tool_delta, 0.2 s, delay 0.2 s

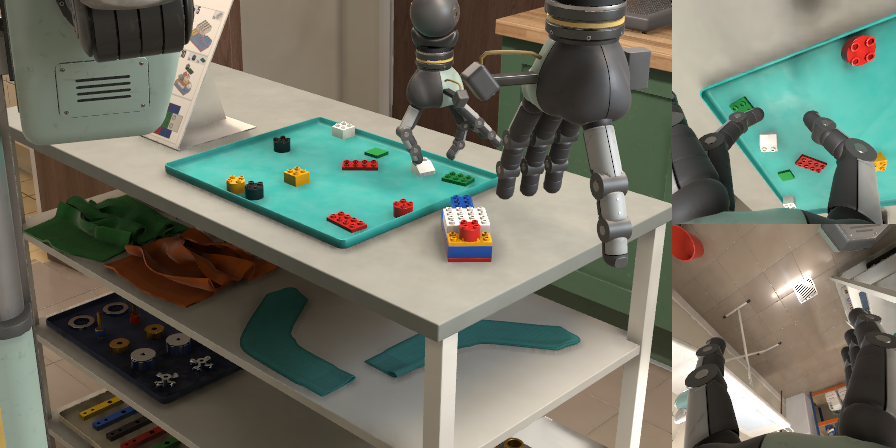R 189 358 838, 0 100 0, -29 0 96, 126, tips 0 -75 145, 23 74 147, 0 74 147, -23 74 147. L 156 624 1709, 3 100 1, -94 3 -33, 42, tips 0 31 145, 23 -103 129, 0 -30 147, -23 -102 130. Base. Camera 702, 0 40 92, 100 1 0

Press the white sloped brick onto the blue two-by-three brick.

R500500500 L418482512502500485501t500500500i500500500m500500500r500498498 B500500500
